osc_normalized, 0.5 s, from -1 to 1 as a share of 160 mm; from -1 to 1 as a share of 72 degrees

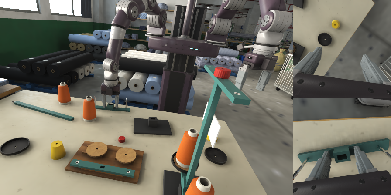R 441 -314 27, 0 1 -100, -26 96 1, 56. L 517 289 281, 0 0 -100, -48 88 0, 94. Base. Camera 1172 37 460, -89 -19 -42, -25 96 10

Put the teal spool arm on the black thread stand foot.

[-0.002, -0.001, 0.043, 0.000, 0.002, 0.003, 0.50, 0.000, 0.000, 0.000, 0.000, 0.000, 0.000, -1.00, 0.000, 0.000, 0.000]
